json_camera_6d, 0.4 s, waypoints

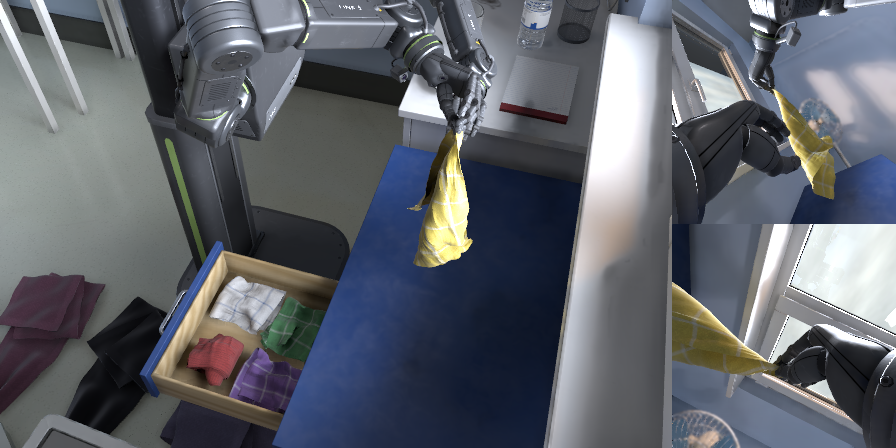R 184 -143 993, -5 95 -30, 100 4 -6, 0, tips 11 39 104, 19 43 106, 2 38 106, -10 38 102, -24 39 92. L 213 -162 1228, -29 95 -12, 6 14 99, 29, tips 13 -18 104, 18 -60 105, 3 -61 105, -10 -60 102, -23 -62 92. Base. Camera 1217, -3 -64 -77
{"right": {"position": [0.184, -0.143, 0.993], "rotation": [0.050, 0.305, 0.951, 0.997, 0.036, -0.065], "gripper": 0.000, "thumb": [0.011, 0.039, 0.104], "index": [0.019, 0.043, 0.106], "middle": [0.002, 0.038, 0.106], "ring": [-0.010, 0.038, 0.102], "little": [-0.024, 0.039, 0.092]}, "left": {"position": [0.213, -0.162, 1.228], "rotation": [-0.955, -0.278, 0.101, 0.064, 0.140, 0.988], "gripper": 0.029, "thumb": [0.013, -0.018, 0.104], "index": [0.018, -0.060, 0.105], "middle": [0.003, -0.061, 0.105], "ring": [-0.010, -0.060, 0.102], "little": [-0.023, -0.062, 0.092]}, "base": [0.000, 0.000, 0.000]}

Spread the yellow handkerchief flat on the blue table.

{"right": {"position": [0.184, -0.143, 0.993], "rotation": [0.051, 0.306, 0.951, 0.997, 0.036, -0.065], "gripper": 0.000, "thumb": [0.015, 0.059, 0.094], "index": [0.016, 0.029, 0.100], "middle": [0.004, 0.033, 0.102], "ring": [-0.010, 0.038, 0.102], "little": [-0.024, 0.040, 0.092]}, "left": {"position": [0.217, -0.162, 1.230], "rotation": [-0.878, -0.441, -0.187, -0.217, 0.018, 0.976], "gripper": 0.029, "thumb": [0.013, -0.019, 0.104], "index": [0.018, -0.061, 0.105], "middle": [0.003, -0.061, 0.105], "ring": [-0.011, -0.060, 0.102], "little": [-0.023, -0.063, 0.091]}, "base": [0.000, 0.000, 0.000]}
